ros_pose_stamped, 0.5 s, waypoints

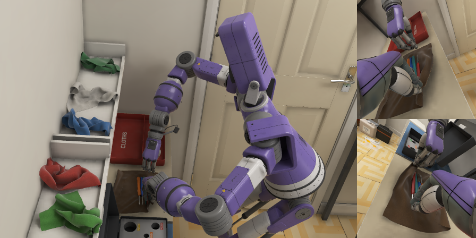R 446 -59 52, 1 3 -100, 25 97 3, 0, tips 14 42 125, 21 52 126, 4 50 125, -12 51 121. L 439 104 53, 1 -3 -100, -27 96 -3, 0, tips 12 -39 125, 20 -49 125, 4 -50 126, -13 -47 122. Base. Camera 472 1266 1305, -7 -80 -59, -100 1 9
right_pose: {position: {x: 0.4464, y: -0.0588, z: 0.0524}, orientation: {x: 0.128, y: 0.992, z: 0.017, w: 0.003}}
right_gripper: {position: 0.0000}
right_thumb: {thumb_x: 0.0141, thumb_y: 0.0425, thumb_z: 0.1245}
right_index: {index_x: 0.0215, index_y: 0.0516, index_z: 0.1257}
right_middle: {middle_x: 0.0036, middle_y: 0.0497, middle_z: 0.1254}
right_ring: {ring_x: -0.0124, ring_y: 0.0506, ring_z: 0.1212}
left_pose: {position: {x: 0.4389, y: 0.1040, z: 0.0527}, orientation: {x: -0.135, y: 0.991, z: -0.017, w: 0.002}}
left_gripper: {position: 0.0000}
left_thumb: {thumb_x: 0.0123, thumb_y: -0.0391, thumb_z: 0.1247}
left_index: {index_x: 0.0200, index_y: -0.0486, index_z: 0.1250}
left_middle: {middle_x: 0.0039, middle_y: -0.0500, middle_z: 0.1259}
left_ring: {ring_x: -0.0128, ring_y: -0.0467, ring_z: 0.1220}
base: {forward: 0.0000, left: 0.0000, turn_left: 0.000}

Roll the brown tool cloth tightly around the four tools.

right_pose: {position: {x: 0.4256, y: -0.0590, z: 0.0441}, orientation: {x: 0.123, y: 0.992, z: 0.015, w: -0.001}}
right_gripper: {position: 0.0334}
right_thumb: {thumb_x: 0.0141, thumb_y: 0.0218, thumb_z: 0.1243}
right_index: {index_x: 0.0216, index_y: 0.0725, index_z: 0.1255}
right_middle: {middle_x: 0.0046, middle_y: 0.0686, middle_z: 0.1251}
right_ring: {ring_x: -0.0120, ring_y: 0.0710, ring_z: 0.1212}
left_pose: {position: {x: 0.4387, y: 0.1042, z: 0.0526}, orientation: {x: -0.135, y: 0.991, z: -0.017, w: 0.002}}
left_thumb: {thumb_x: 0.0173, thumb_y: -0.0600, thumb_z: 0.1167}
left_index: {index_x: 0.0195, index_y: -0.0382, index_z: 0.1209}
left_middle: {middle_x: 0.0046, middle_y: -0.0437, middle_z: 0.1225}
left_ring: {ring_x: -0.0127, ring_y: -0.0471, ring_z: 0.1220}
base: {forward: 0.0000, left: 0.0001, turn_left: 0.000}
